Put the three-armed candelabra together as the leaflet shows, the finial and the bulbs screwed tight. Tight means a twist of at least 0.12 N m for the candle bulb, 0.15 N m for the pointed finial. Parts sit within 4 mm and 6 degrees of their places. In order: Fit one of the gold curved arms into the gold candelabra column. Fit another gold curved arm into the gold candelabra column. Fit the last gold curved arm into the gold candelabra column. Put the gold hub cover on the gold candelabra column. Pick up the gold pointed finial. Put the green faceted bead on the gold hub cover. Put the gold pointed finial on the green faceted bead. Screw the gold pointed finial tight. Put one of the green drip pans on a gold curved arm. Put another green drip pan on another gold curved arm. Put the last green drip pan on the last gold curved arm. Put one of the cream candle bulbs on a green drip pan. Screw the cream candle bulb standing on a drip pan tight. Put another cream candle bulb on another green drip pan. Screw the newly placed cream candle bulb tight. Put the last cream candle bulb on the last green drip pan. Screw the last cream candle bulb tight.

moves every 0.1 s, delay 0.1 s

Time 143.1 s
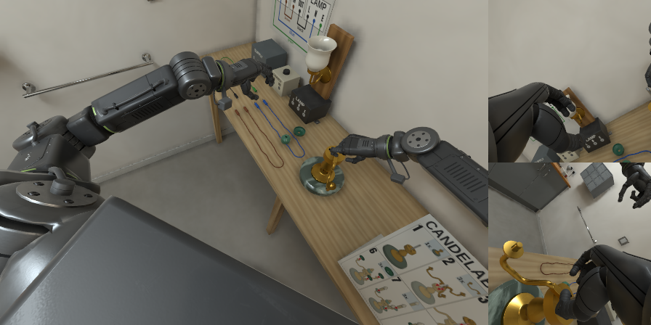C557 R577630341491596527407482533013t514521591i514558591m506536562r491533556l481533553e613575253 L514586365547585526433553448036t513485604i520436605m505437605r492466555l482467550e411579312 E526557

Rr500501500
Rl501500499
hold
hold
R500496493501500499500l500500499
R500492487502501498500
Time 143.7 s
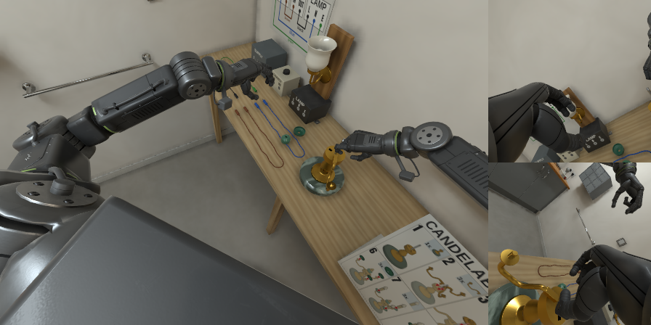C557 R577625340491596527407482533013t514521591i514558591m506536562r491534556l482533551e615572251 L514586365547585526433553448036t513485604i520436605m505437605r492466555l482467550e411579311 E526557

R500486478503502497500
R501482470504502495500
R502477461505503494500
R502473454506504493500
R502471449506504493500
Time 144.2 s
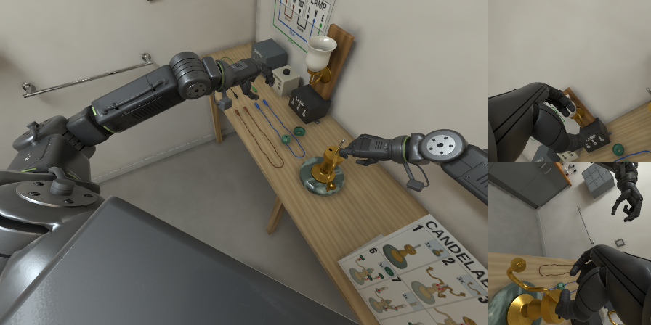C557 R578621333495595530407484535013t514521591i514558591m506536562r491534556l482533550e621568242 L514586365547585526433553448036t513485604i520436605m505437605r492466555l482467550e411579311 E526557

R501470449506504492500
R501473453505503493500
R501477460505503494500
R500482469504502495500e505484471
R500487478
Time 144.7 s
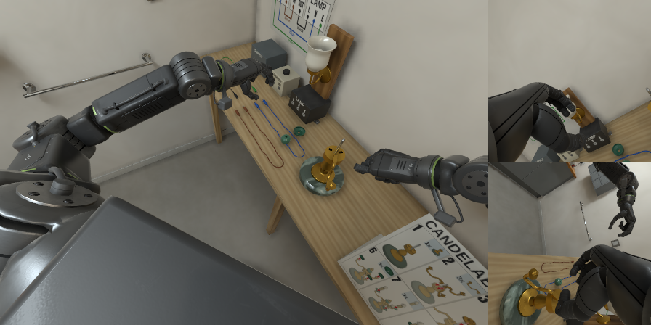C557 R579610315507592539408491539013t514521591i514558591m506536562r491534556l482533550e628559223 L514586366547585526433553448036t513485604i520436605m505437605r492466555l482467550e411579312 E526557

R500492486501501498500
hold
hold
hold
hold
